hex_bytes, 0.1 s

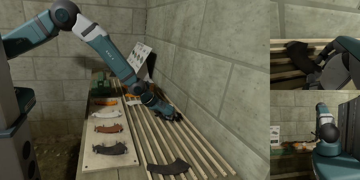R 170 417 672, 21 89 41, 90 -1 -43, 16, tips 17 24 107, 17 67 108, 6 44 67. Base. Camera 425, 2 38 92, 100 -5 0

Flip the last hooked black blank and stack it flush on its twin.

80E8037DC800800800D908057ED80680081A806800800800800800800
